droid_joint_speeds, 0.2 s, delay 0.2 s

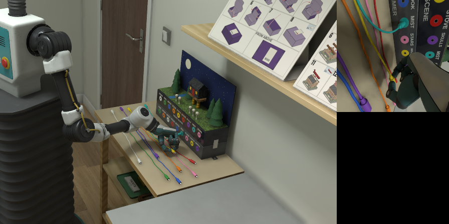R joints -5 22 85 -32 -56 20, 379 -513 23, -18 -67 -72, 96 -26 0, 1, tips 17 34 106, 18 57 108, 7 44 64, -9 41 58, -21 41 52. Torso joints 424. Base. Camera -939 -1380 1067, 72 50 -47, 60 -79 8

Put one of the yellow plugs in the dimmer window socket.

[-0.43, 0.62, 0.30, 0.89, 0.80, -0.69, 1.00, 0.004, 0.003, -0.006, 0.001, -0.007, -0.004, 0.000, 0.000, 0.000, -0.001, 0.005, -0.002, 0.000, 0.000, 0.000, 0.000, 0.000, 0.000, 0.00]
